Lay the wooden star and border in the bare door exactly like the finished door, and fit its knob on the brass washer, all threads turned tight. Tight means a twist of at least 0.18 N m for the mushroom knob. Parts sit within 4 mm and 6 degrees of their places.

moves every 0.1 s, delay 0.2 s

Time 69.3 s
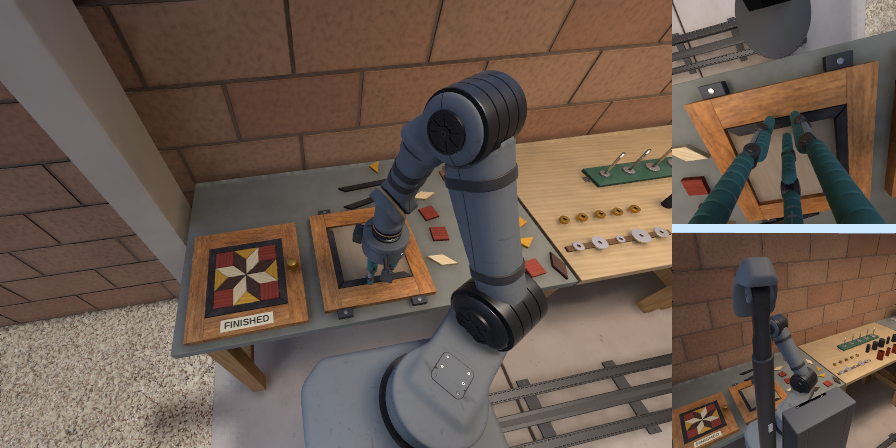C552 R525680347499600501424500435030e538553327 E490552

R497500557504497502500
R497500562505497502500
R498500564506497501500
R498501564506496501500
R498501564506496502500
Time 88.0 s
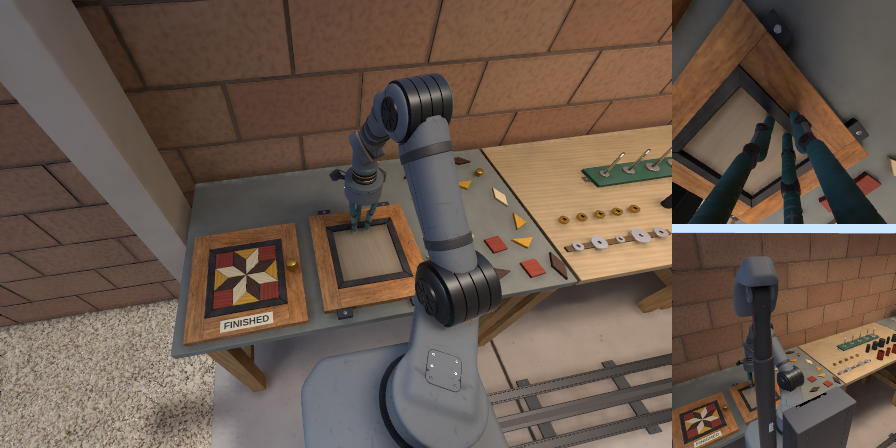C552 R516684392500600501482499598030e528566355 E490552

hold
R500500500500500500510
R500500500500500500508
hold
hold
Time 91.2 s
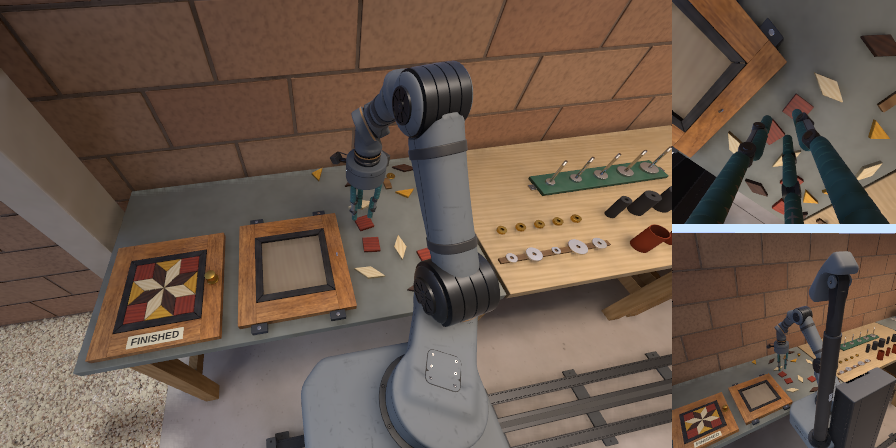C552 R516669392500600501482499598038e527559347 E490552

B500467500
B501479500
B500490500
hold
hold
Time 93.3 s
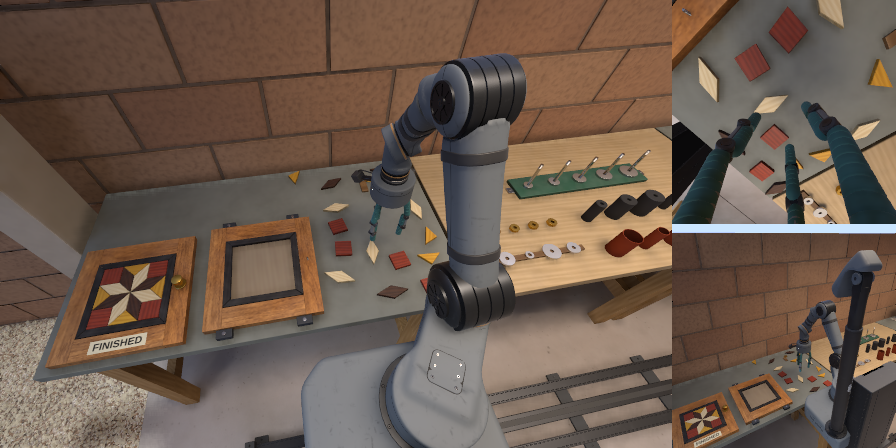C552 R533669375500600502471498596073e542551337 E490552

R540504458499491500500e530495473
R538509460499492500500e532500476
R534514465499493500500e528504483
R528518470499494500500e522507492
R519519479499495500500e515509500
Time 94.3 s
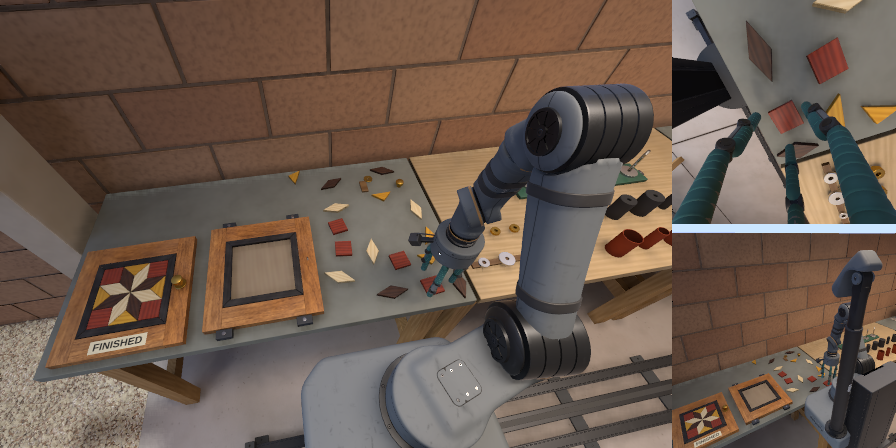C552 R564680343499600501448499585073e566552321 E490552

hold
hold
hold
R500508499e501507502
R500515499500499500500e501513505
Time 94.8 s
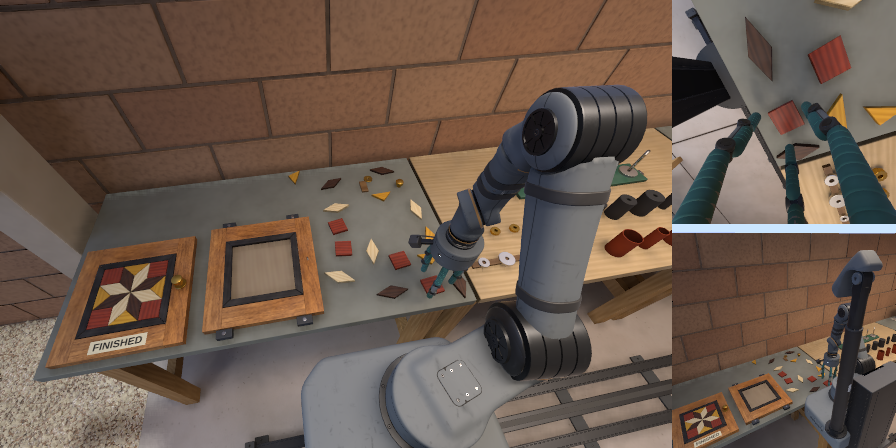C552 R564682343499600501447498585073e566553322 E490552

R501515498e501513505
R500510500
R500506500
R500504501
R500502500
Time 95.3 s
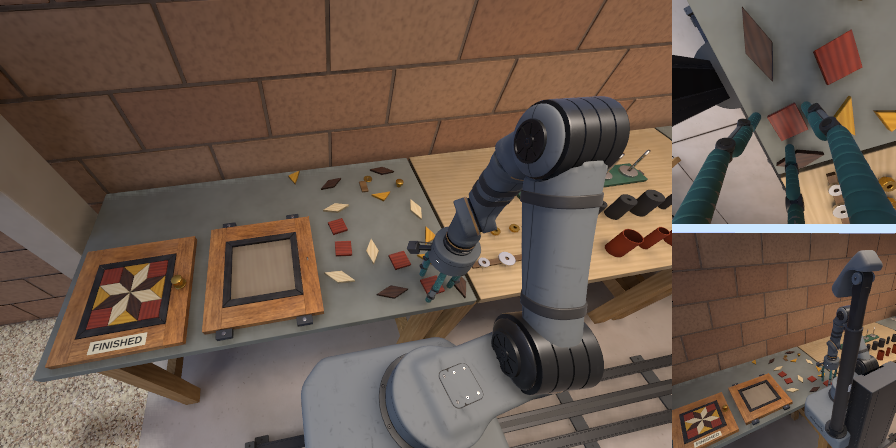C552 R564687342499600501447499585073e566557325 E490552

hold
hold
R500500500500500500481
hold
hold
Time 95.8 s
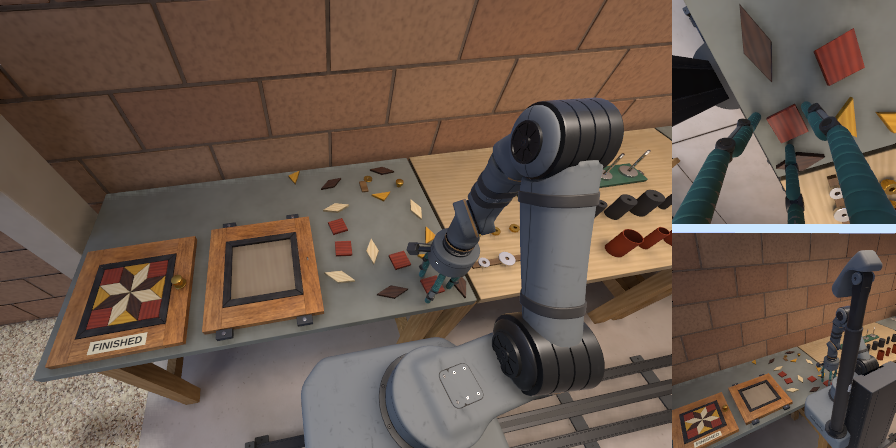C552 R564688342499600501447498585073e566558325 E490552

hold
hold
hold
R500500500500500500493
R500500500500500500504
hold
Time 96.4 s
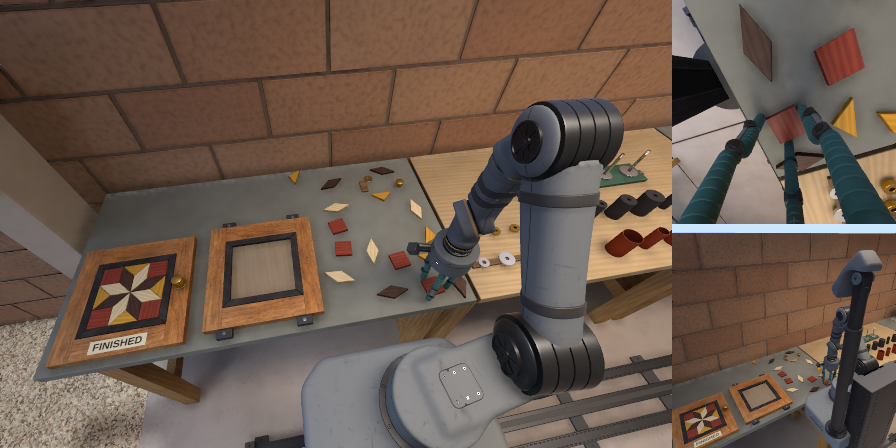C552 R564688342499600501447498585058e566558326 E490552

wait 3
R500494500e502498488
R498487500e501493482
R492480499500496500500e498490478
R483477501500492500500e493488477
R469480502500486500500
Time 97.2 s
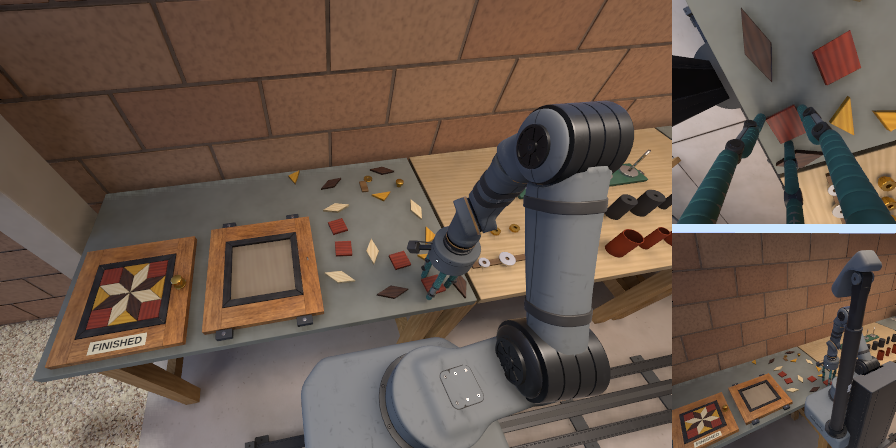C552 R564686342499600501447499585058e566557321 E490552

R455487501499481500500
R444494501499477500500
R437498502500475500500
R436500501500474501500
R436500501499474501500
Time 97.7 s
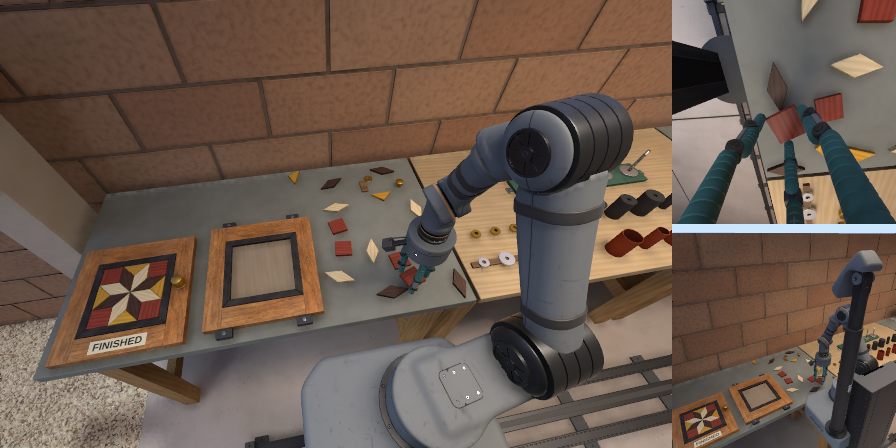C552 R545677343500600501425499566058e555552316 E490552

R436501501499474501500
R436501501500475501500
R436500501500475501500
R436500501500474501500
R436501502500474501500
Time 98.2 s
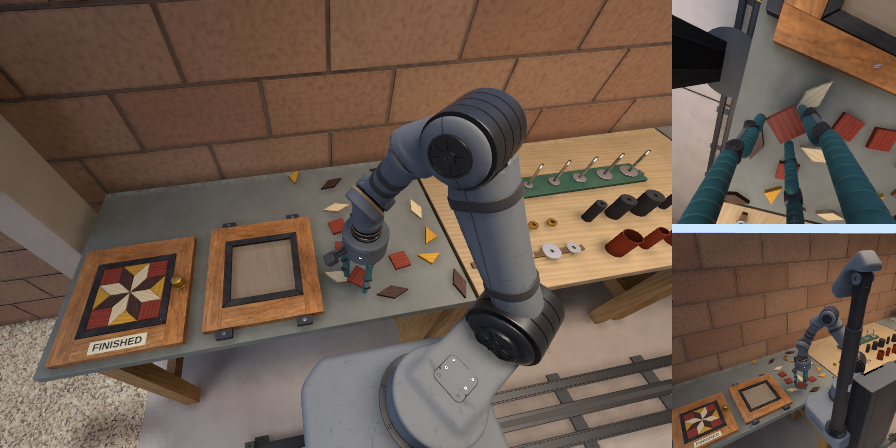C552 R513677343500600500404500528058e533555321 E490552

R437501502500475501500
R444500501500477501500
R452501501501480501500
R463505501501485501500
R473509501500489501500
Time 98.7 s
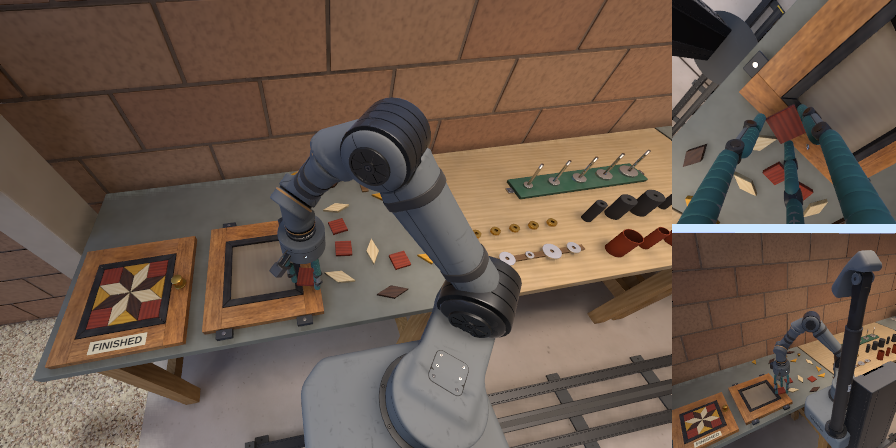C552 R476677344500600499403500476058e511560325 E490552

R484509501500492501500
R493507501500495501500
R498504500
hold
hold
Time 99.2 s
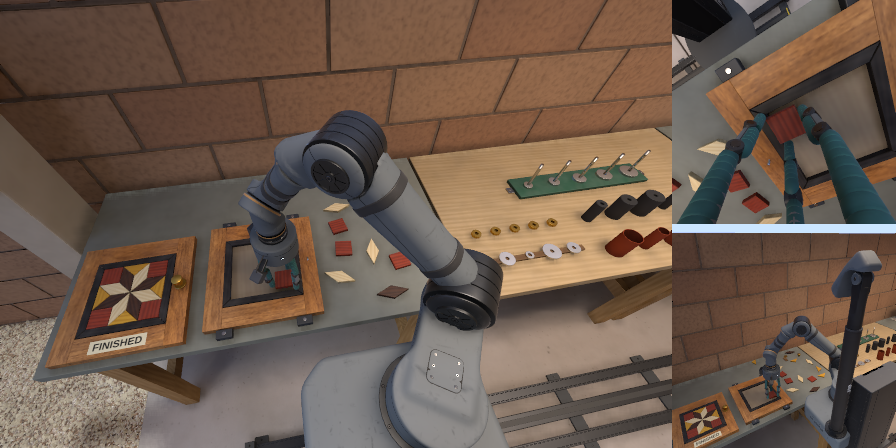C552 R463681345500600500410499457058e500565326 E490552

hold
hold
R500502500
R500504500
R500505500
R500506500500499501500
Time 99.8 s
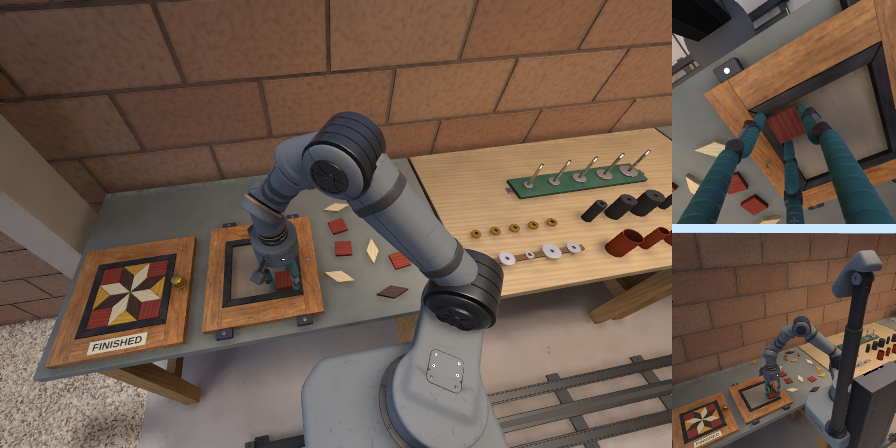C552 R463682345499600500410499457058e500566327 E490552

R502505499
R504503497500500500500
hold
hold
hold
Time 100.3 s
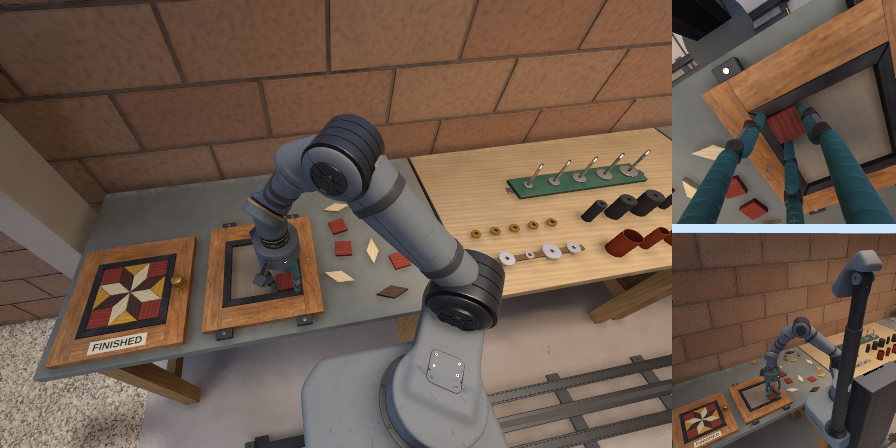C552 R464683344499600500410499456058e500567327 E490552

R501501499500500500510
R501501499500500500508
hold
R501501500
R501498500500500500507
R501492501
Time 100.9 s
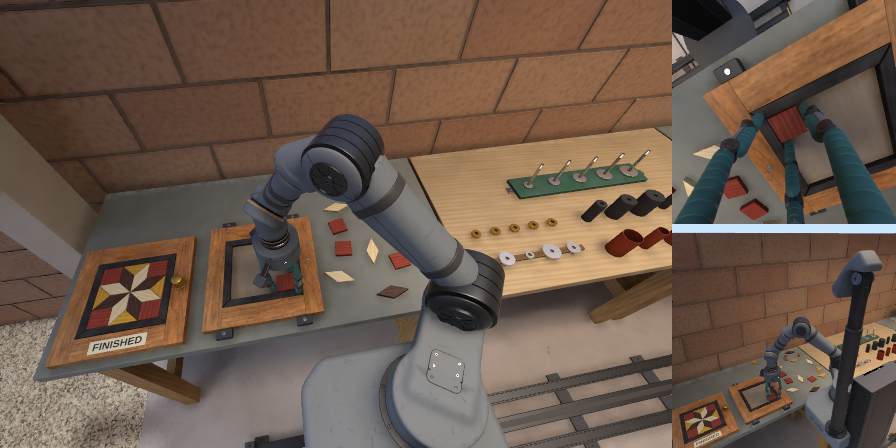C552 R464684344499600500410499456066e500567327 E490552

R506488502
R517487504
R529491508500499500500
R540495511500498500500
R548499512500498500500e536493502
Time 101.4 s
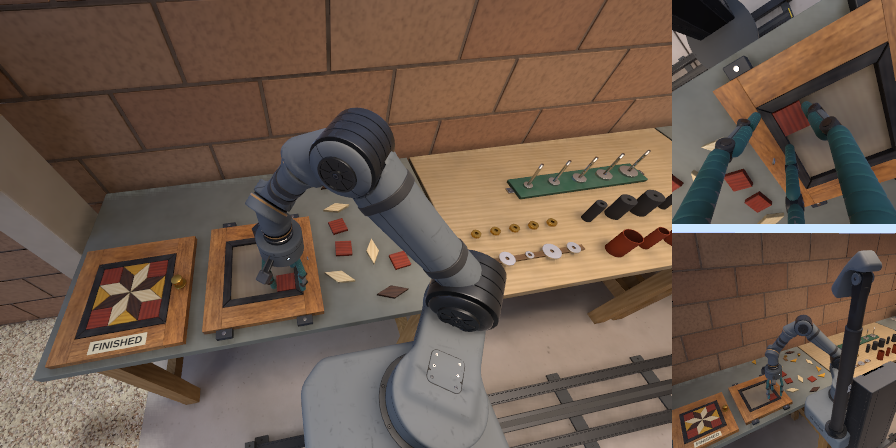C552 R468679345499600500410499456073e504563326 E490552

R554500513500498500500
R557499513500498500500
R558499515500498499500
R557500515500497499500
R557501514
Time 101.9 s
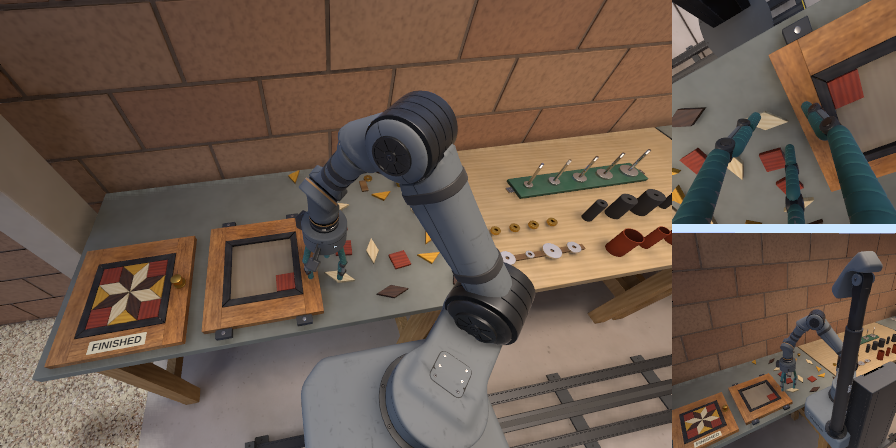C552 R494678351498600500412499453073e522558327 E490552

R557500514500498499500
R557500515500497499500
R554500514
R548500512500498500500
R539501509
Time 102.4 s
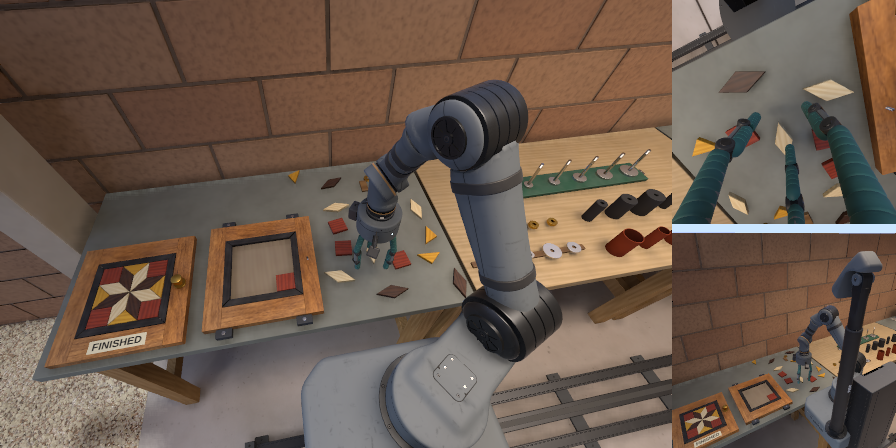C552 R525678359499600500414499448073e542556330 E490552

R529504507500499499500
R519507506
R510508503501499499500
R505505501
R501502500
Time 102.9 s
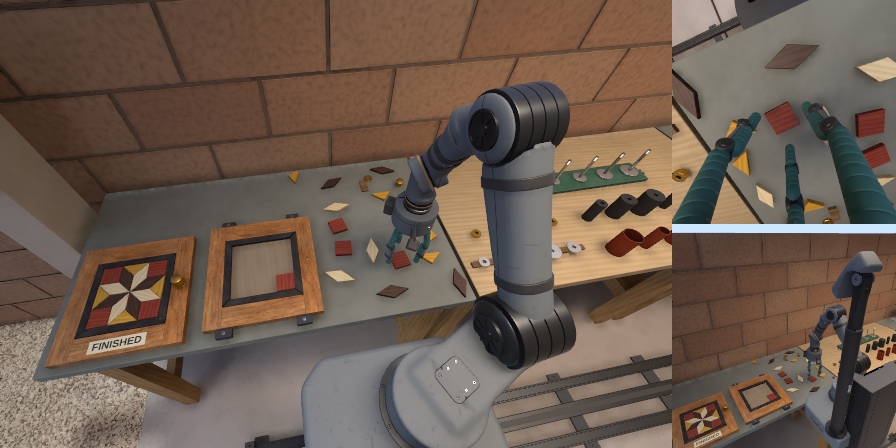C552 R544679363499600500416499446073e554558332 E490552

hold
hold
R500500500
hold
hold
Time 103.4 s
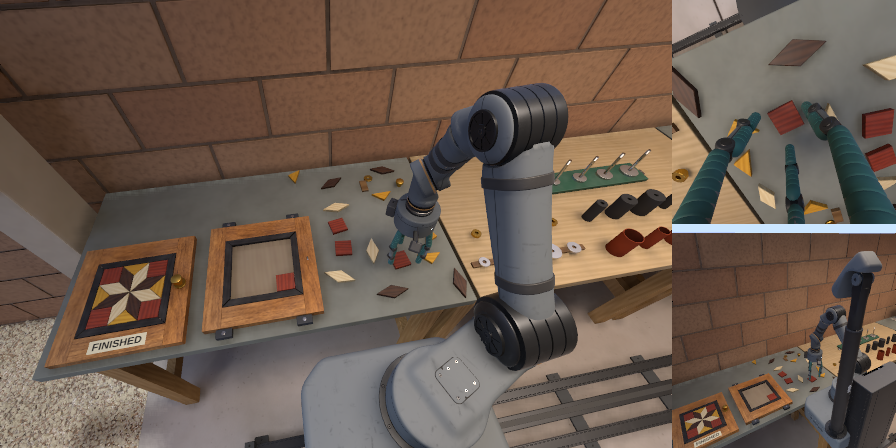C552 R545681364499600501416500446073e554558333 E490552

R501507500
R501514500
R501515500
R500511501
R500507500500500500500
R500504500
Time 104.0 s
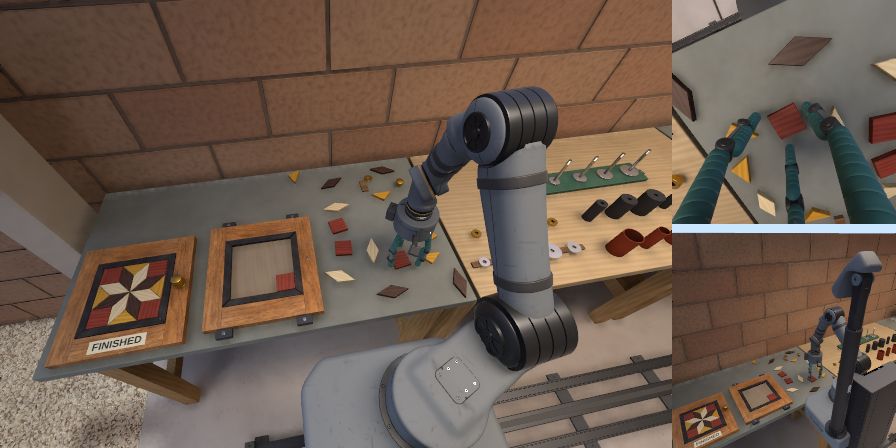C552 R546685364499600500416500446073e553561335 E490552

hold
hold
R500500500500500500481
hold
hold
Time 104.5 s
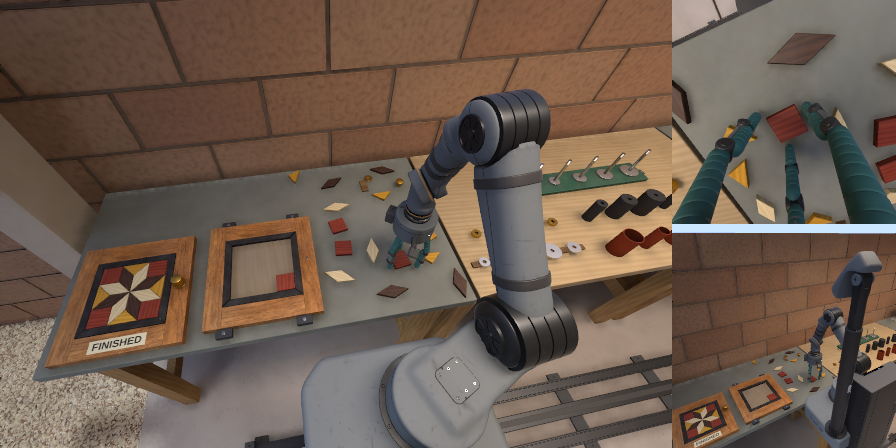C552 R546687364499600500416500446073e553562337 E490552

hold
hold
R500500500500500500493
hold
hold
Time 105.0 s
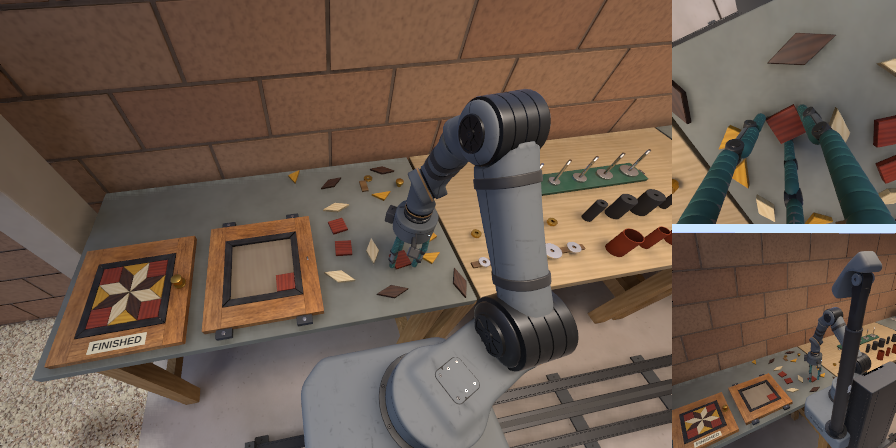C552 R546687364499600500416500446058e553562337 E490552

R500494500
R498487499
R492480498
R484477497
R470480494500501500500
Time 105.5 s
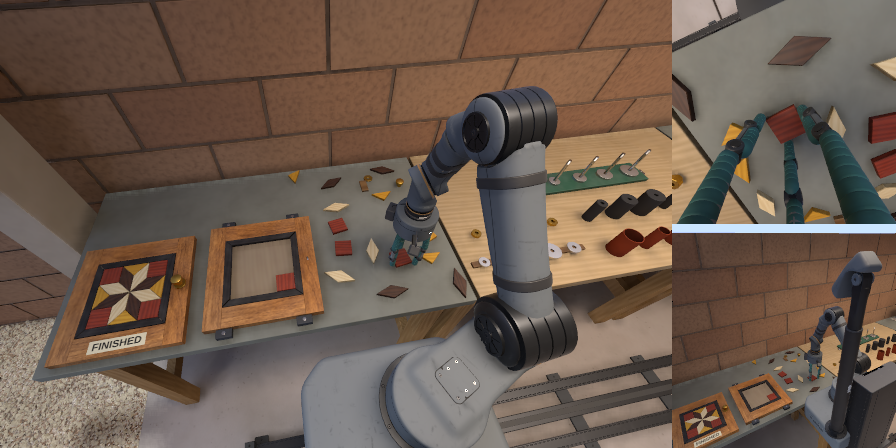C552 R545684364499600500416500446058e553560335 E490552

R456486490499502500500e477495490
R445493488499502499500
R440498487500502500500
R437501487500502501500
R437501486500502501500
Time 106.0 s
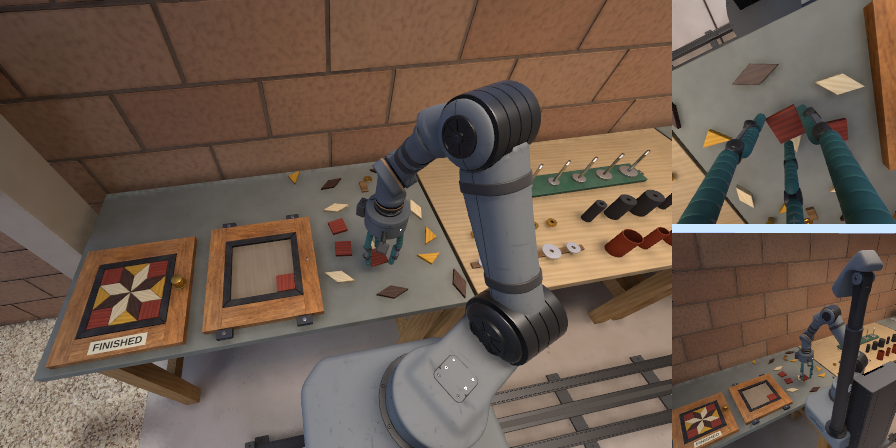C552 R524676359500600500415500448058e543556329 E490552

R438500486500502501500
R438500486500502501500
R438500486500502501500
R437500486500502501500
R438500486500502501500e462513496
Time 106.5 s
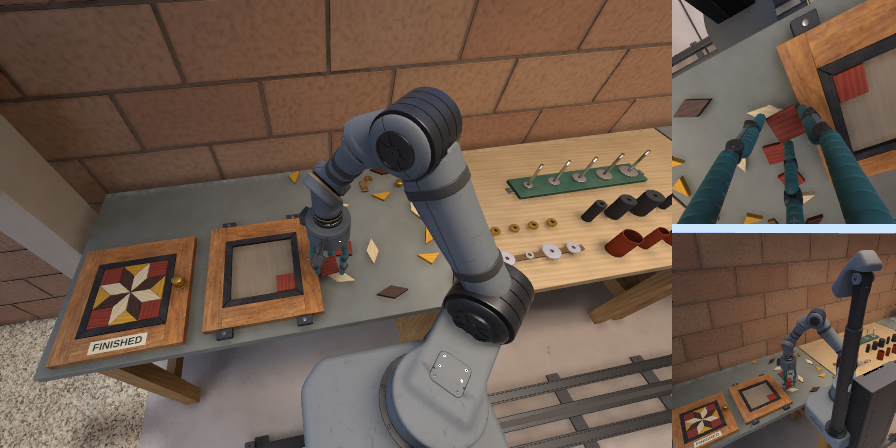C552 R493677353500600500413500451058e522558328 E490552

R439501487500502501500
R438501486500502501500
R439501487500502501500
R444501488
R453501490501501501500
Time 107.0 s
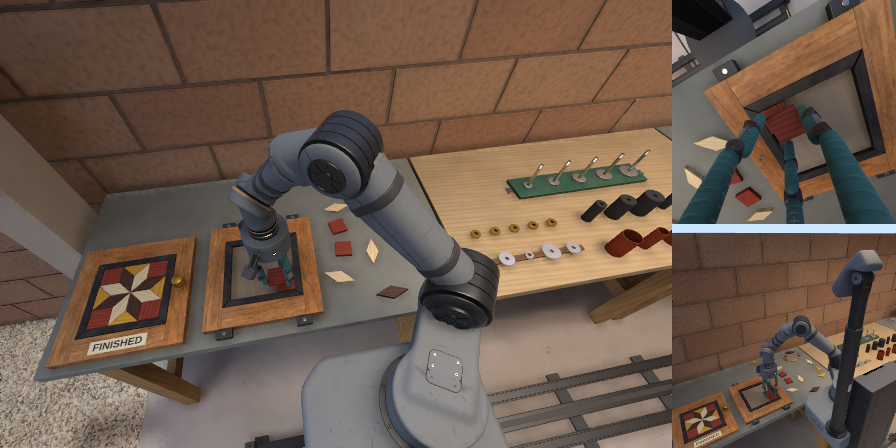C552 R456677344500600499411499455058e499565326 E490552

R464504492
R474508495500501501500
R485510497500501501500
R493508499
R498504500
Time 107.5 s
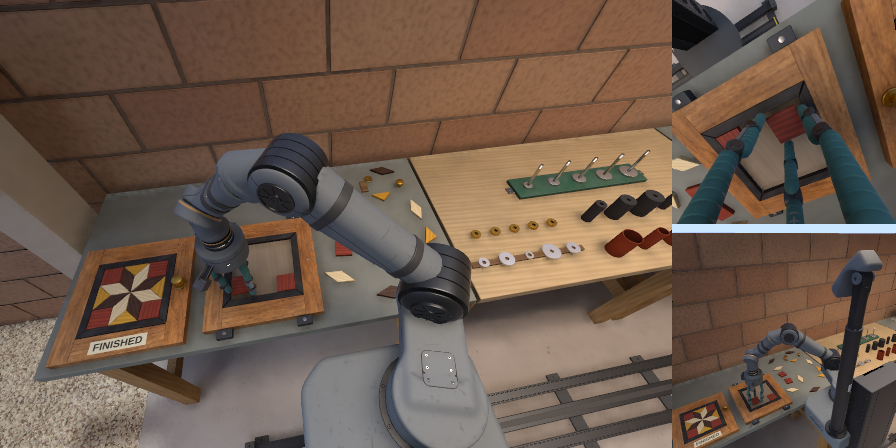C552 R435679340500600500410500457058e482572324 E490552

hold
hold
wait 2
R500502500500501500500
R499504500
R499506500500501500500
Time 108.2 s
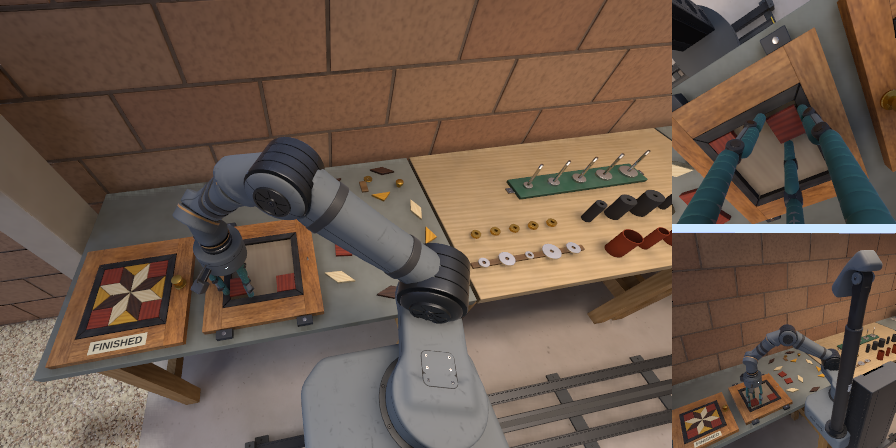C552 R434681340499600500410499457058e480574324 E490552

R499506499
R499504498
R499502496
hold
hold
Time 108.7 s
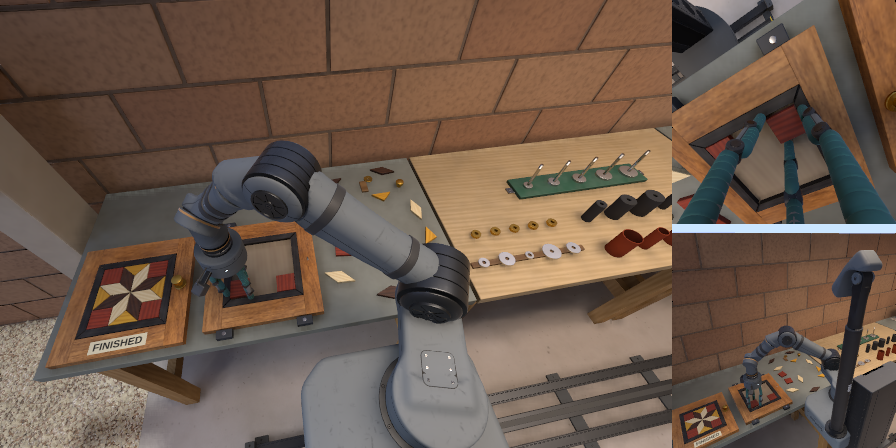C552 R434683339499600500409499459058e479575324 E490552

hold
R500501499500500500510
R500501499500500500507
hold
hold
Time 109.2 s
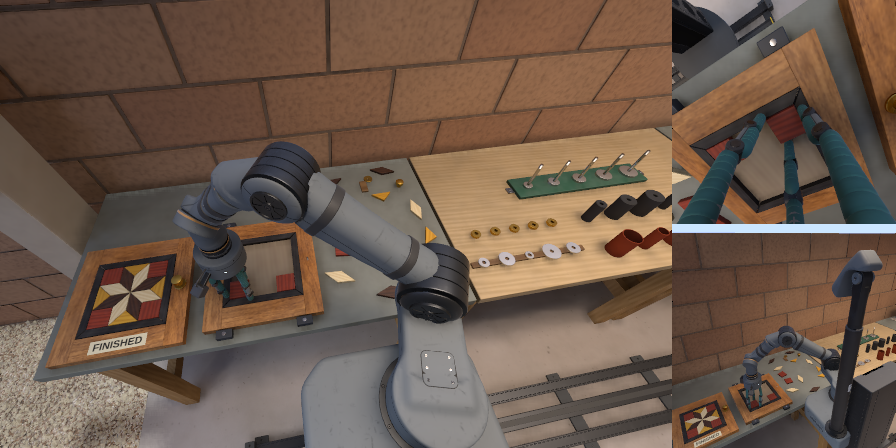C552 R433684339499600500409499459060e479575324 E490552

R500497501500500501508
R501492501
R507487504
R518487510500501500500
R531491516
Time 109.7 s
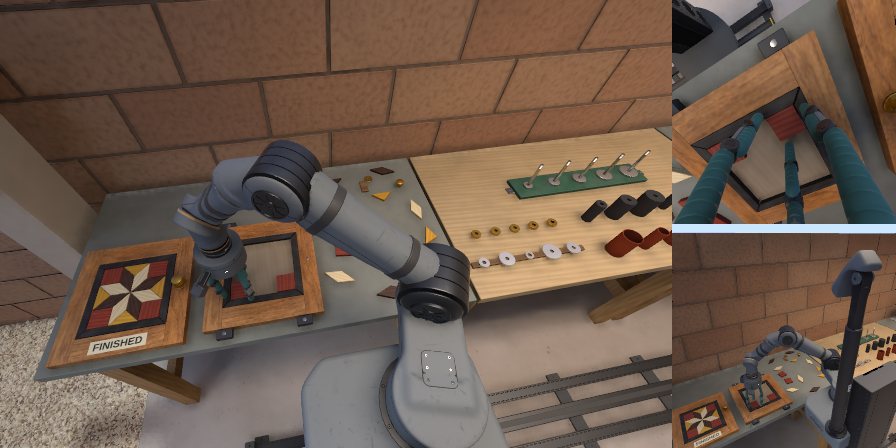C552 R434682338498600500409499459069e480574324 E490552

R541496521500502499500
R549499525500502499500
R555500528499502500500e541493514
R558500530499503500500
R559499530500503500500
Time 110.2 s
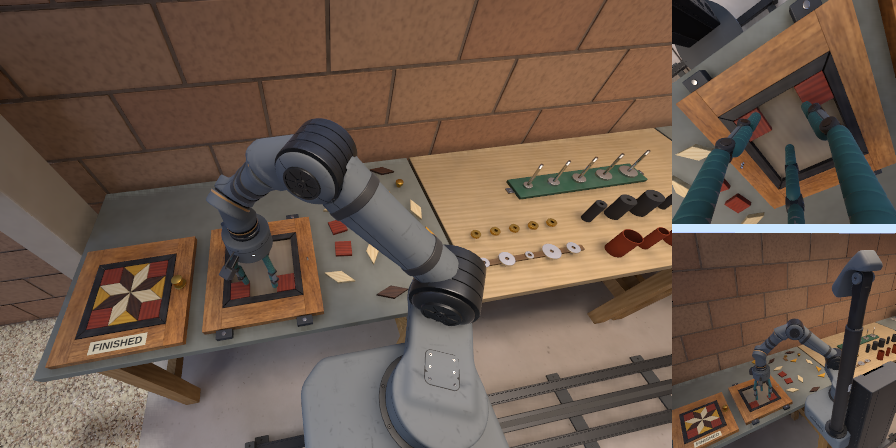C552 R451678347499600501408499461073e493568328 E490552

R558500529500503499500
R558500529500502499500
R555500528500502499500
R549500525500502499500
R539501520500502499500
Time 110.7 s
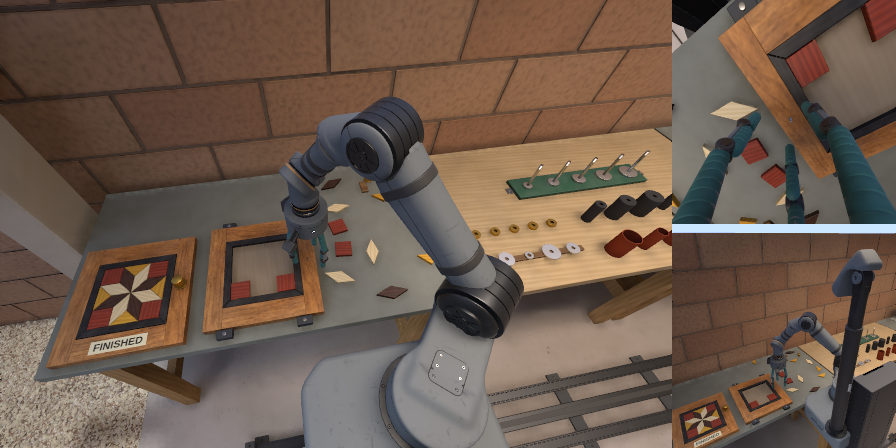C552 R483679363498600500406499465073e515565335 E490552

R530504515
R521507510
R511507506500501500500
R504506503
hold
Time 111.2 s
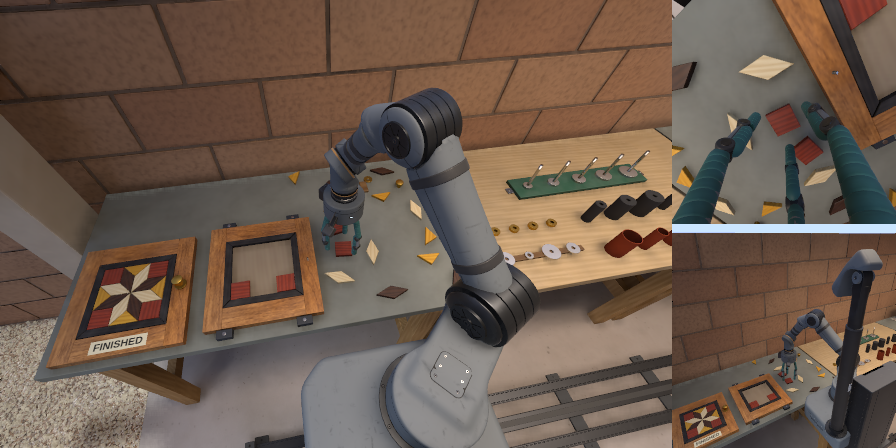C552 R502680373499600500406499467073e527565340 E490552

hold
hold
hold
R500500500
hold
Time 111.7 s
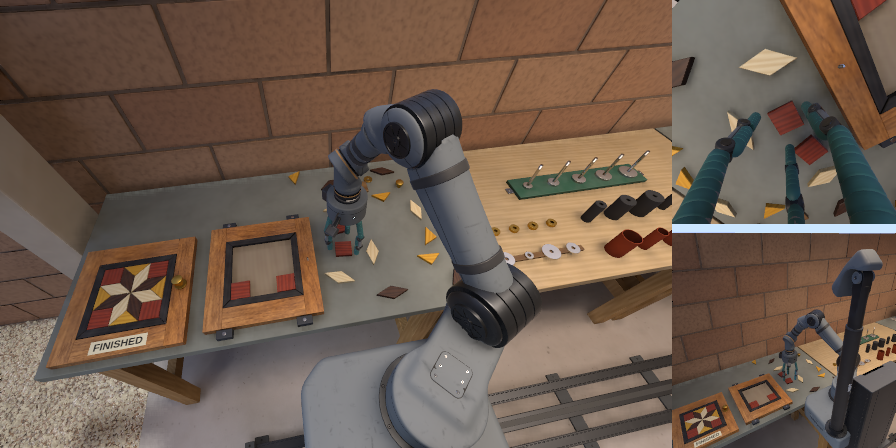C552 R504682374499600500405499468073e527566341 E490552

hold
R501507500
R501514499
R501515499
R500511500501500500500
R500507500
R500504500
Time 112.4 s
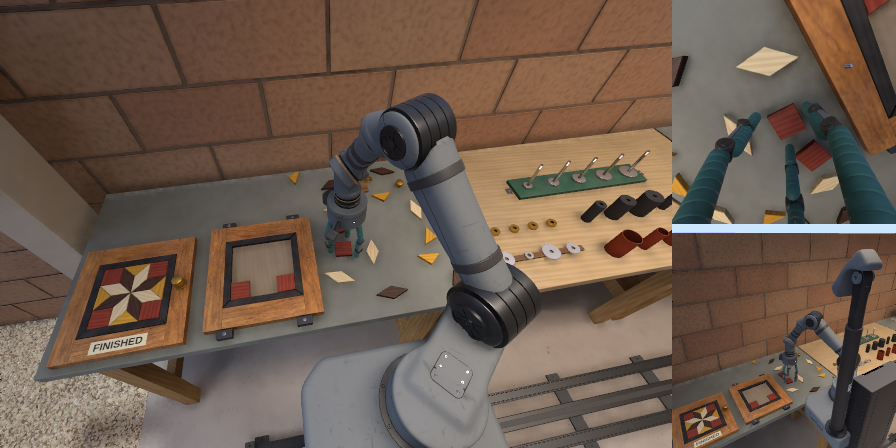C552 R504686374499600500405499468073e526568343 E490552

hold
hold
R500500500500500500481
hold
hold
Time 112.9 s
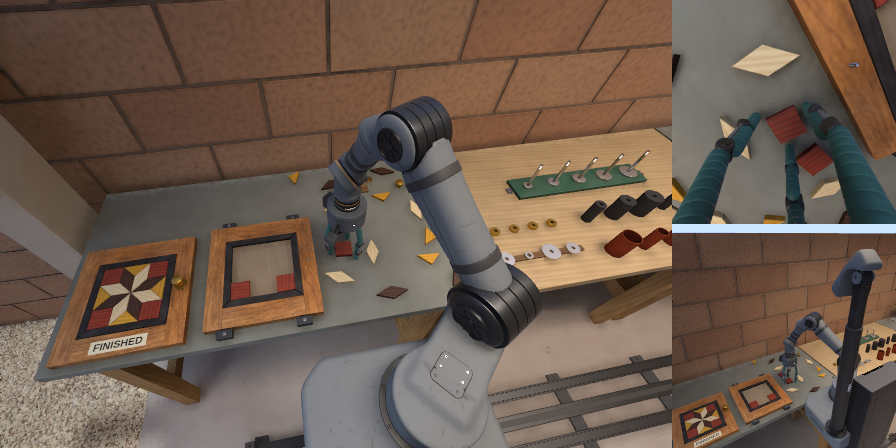C552 R504688374499600500405499468073e525569343 E490552

hold
hold
R501500500500500500493
hold
R500500500
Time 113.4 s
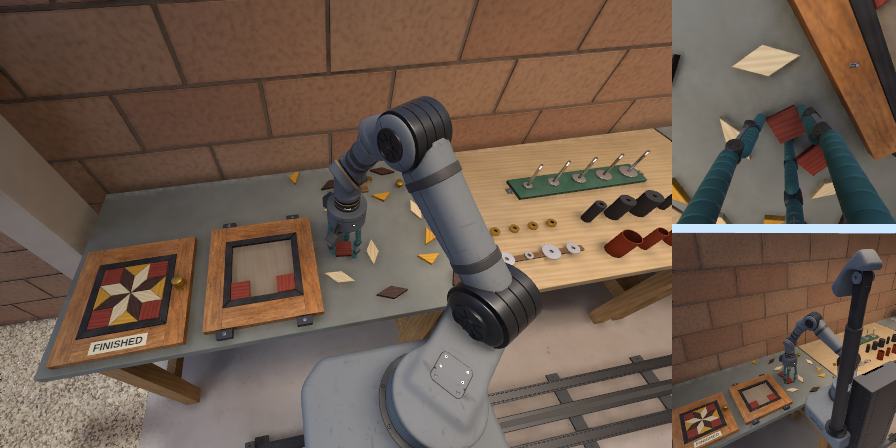C552 R504688374499600500405499468058e525569344 E490552

hold
hold
R500493500
R499486500
R492480500500499500500
R483478500
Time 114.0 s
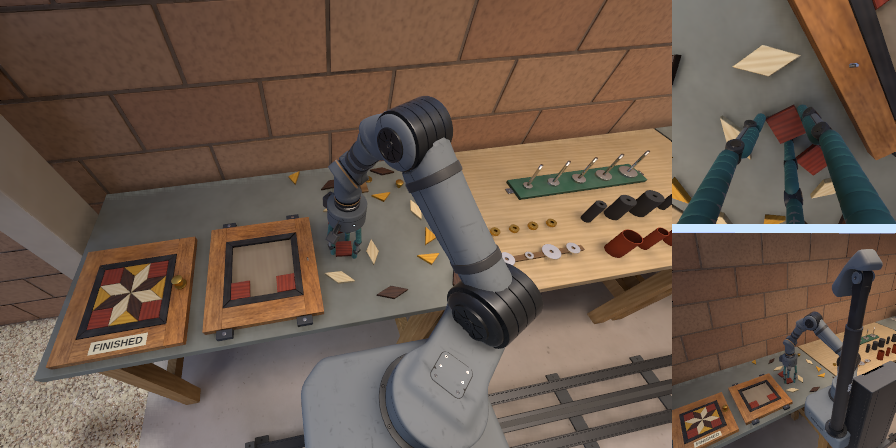C552 R504688374499600500405499468058e526569343 E490552

R467481500500498499500
R453487499500496499500e472502497
R442494499500496500500e465510500
R438499499500496500500
R442500500500496501500
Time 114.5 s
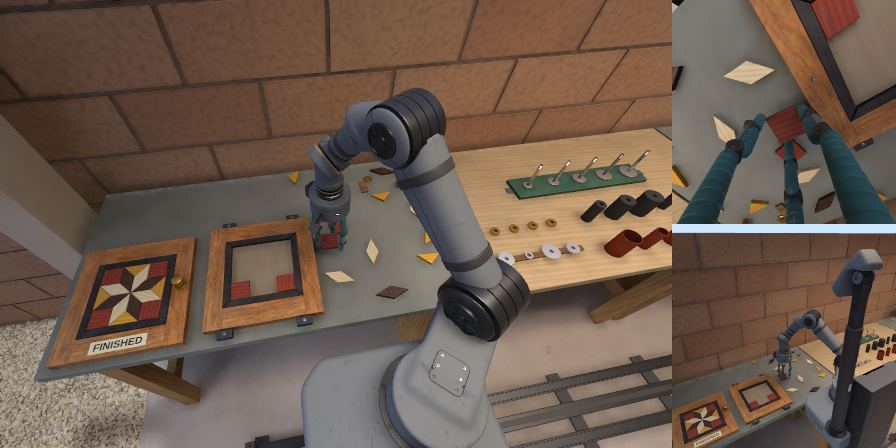C552 R491677374500600501406500465058e519565340 E490552

R450502500500496501500
R462505499500497501500
R472509499501498501500
R484509500501499501500
R493507501
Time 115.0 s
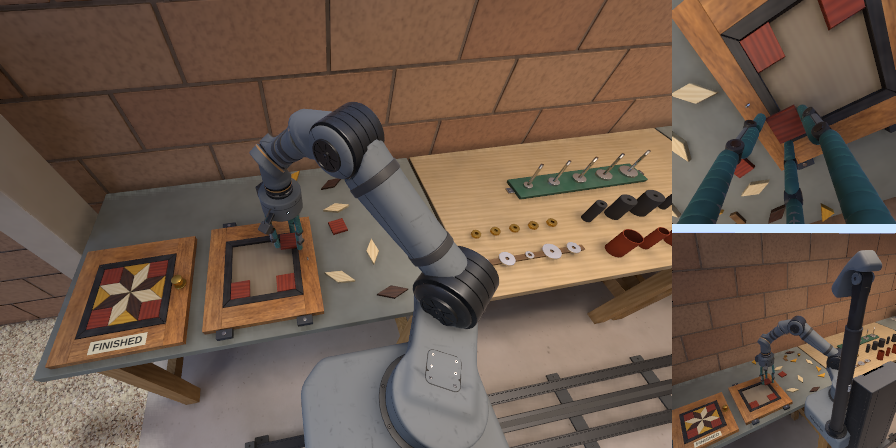C552 R463677373500600499409500459058e500572342 E490552

R498504500
R500502500
hold
hold
hold
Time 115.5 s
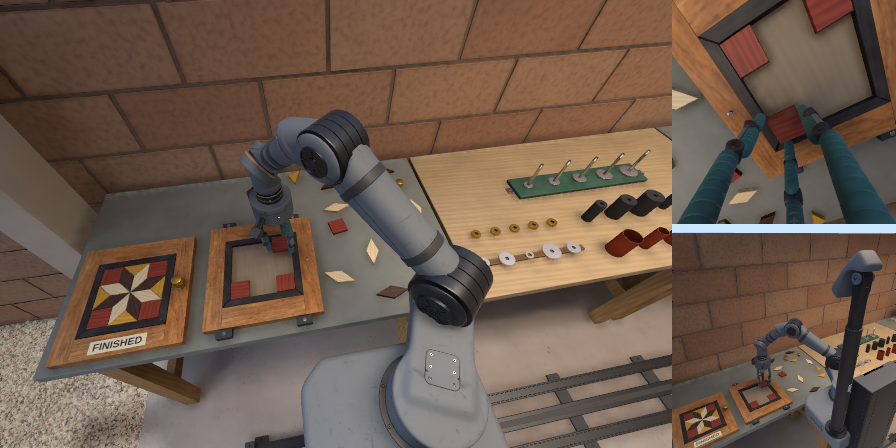C552 R458681373499600500409499458058e496575343 E490552

R500502500500499500500
R500504500500498500500
R500506500
R500507500
R501505501
R502502503
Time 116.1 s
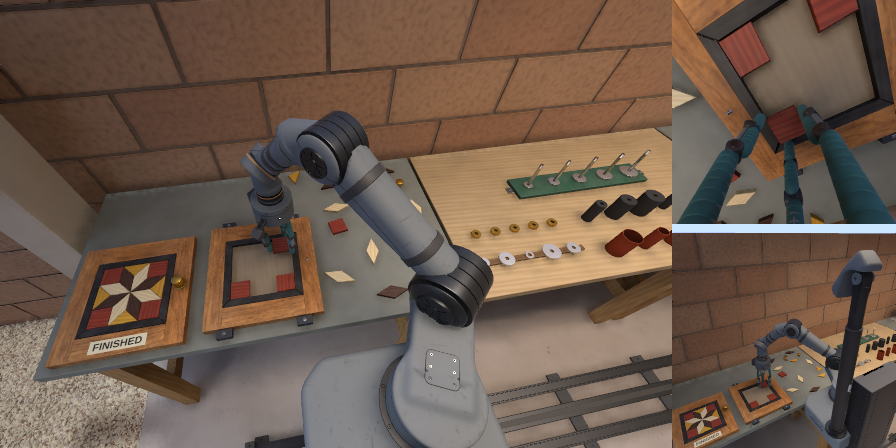C552 R458682373499600500410499456058e496575343 E490552

R502501503
hold
hold
hold
R500501500500500500510
